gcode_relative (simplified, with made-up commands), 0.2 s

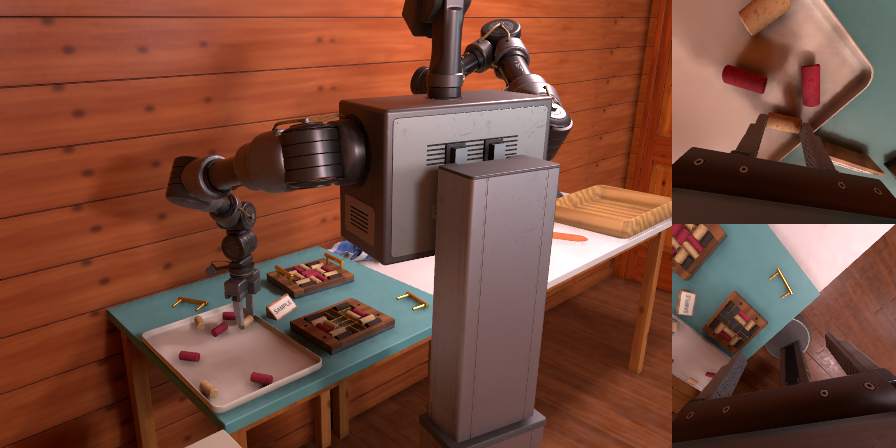R 380 -181 352, 0 0 -100, -27 -96 0, 110. L 543 269 34, 0 0 -100, 68 -73 0, 47. Base. Camera -851 641 766, 86 -40 -32, -43 -90 -1

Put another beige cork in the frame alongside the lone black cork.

T2 G91 G1 X-2.0 Y-3.2 Z20.5 A0.2 B-0.4 C0.0 S37.1
